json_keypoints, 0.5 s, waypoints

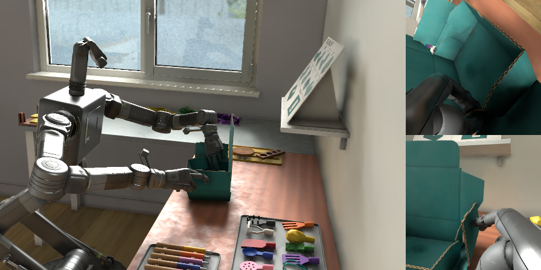R 542 -180 85, 39 65 -65, 88 -5 47, 96, tips 15 -11 123, 23 103 125, 6 104 125, -10 40 66, -21 39 60. L 607 113 41, 33 6 -94, -10 99 3, 0, tips 15 -40 124, 23 -52 126, 6 -52 124, -10 -43 56, -22 -42 51. Base. Camera 729 -1595 731, -10 95 -30, 99 12 4
{"right": {"points": [495.6, -258.5, 163.8, 490.7, -177.4, 58.2, 593.0, -183.5, 112.5], "thumb": [15.2, -10.7, 123.5], "index": [23.3, 102.8, 125.3], "middle": [6.4, 104.4, 125.1], "ring": [-10.3, 39.9, 66.0], "little": [-21.1, 39.0, 59.7]}, "left": {"points": [567.5, 105.4, 154.4, 606.4, 122.7, 41.8, 608.4, 102.8, 41.2], "thumb": [15.2, -39.9, 123.7], "index": [23.1, -51.8, 125.9], "middle": [6.4, -52.0, 123.7], "ring": [-9.7, -42.9, 55.5], "little": [-22.0, -42.0, 50.8]}, "base": [0.0, 0.0, 0.000]}

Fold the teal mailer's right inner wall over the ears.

{"right": {"points": [488.9, -196.5, 174.9, 487.9, -126.6, 61.4, 590.1, -132.7, 116.0], "thumb": [15.0, -10.7, 123.4], "index": [24.2, 104.8, 124.3], "ring": [-10.3, 40.0, 65.6], "little": [-20.7, 39.0, 59.8]}, "left": {"points": [571.0, 106.8, 147.8, 608.7, 124.3, 34.8, 610.6, 104.4, 34.1], "thumb": [22.6, -69.0, 109.5], "index": [18.5, -31.8, 116.0], "middle": [5.2, -43.9, 119.9], "ring": [-9.9, -42.4, 56.0], "little": [-21.7, -42.0, 50.8]}, "base": [0.0, 0.1, 0.000]}
